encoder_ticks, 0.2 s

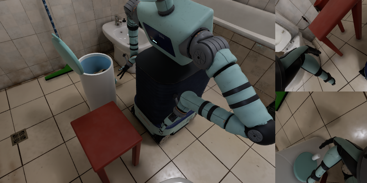R joints -7 45 -48 63 -96 -54 -16, 177 -440 283, 98 16 -15, -10 -28 -96, 81, tips 8 -23 97, 18 70 105, 3 127 88. L joints 27 75 -78 144 131 89 -106, 270 240 451, -13 0 -99, -99 0 13, 81, tips 13 10 103, 18 -89 104, 3 -90 105. Torso joints 12. Camera 667 466 1185, -42 -53 -74, -81 59 3
1968,2563,1497,2762,961,1431,1865,81,8,-23,97,18,70,105,3,127,88,2359,2898,1161,3684,3543,3061,846,81,13,10,103,18,-89,104,3,-90,105,12

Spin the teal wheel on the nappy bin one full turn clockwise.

1984,2576,1512,2805,986,1480,1806,81,8,-23,97,18,70,105,3,129,86,2359,2898,1161,3684,3544,3061,847,81,13,10,103,18,-89,104,3,-90,105,12
